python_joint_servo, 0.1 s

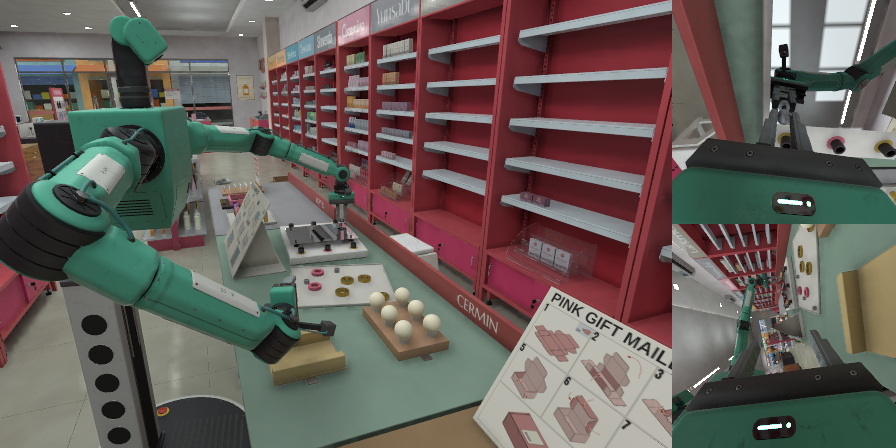R joints 56 86 -100 105 3 56 -46, 412 -350 183, 22 96 -16, 0 -16 -99, 74. L joints 82 46 -113 47 106 -65 -93, 700 546 83, 0 0 -100, -100 4 0, 19. Torso joints 753. Base. Camera 371 -1176 618, 16 94 -30, 98 -18 -2
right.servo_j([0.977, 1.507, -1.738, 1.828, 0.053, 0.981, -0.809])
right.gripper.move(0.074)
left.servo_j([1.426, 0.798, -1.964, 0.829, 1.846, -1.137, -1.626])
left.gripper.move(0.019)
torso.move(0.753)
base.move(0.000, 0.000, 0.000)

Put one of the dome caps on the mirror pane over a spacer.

left.servo_j([1.408, 0.795, -1.958, 0.821, 1.845, -1.126, -1.629])
left.gripper.move(0.000)
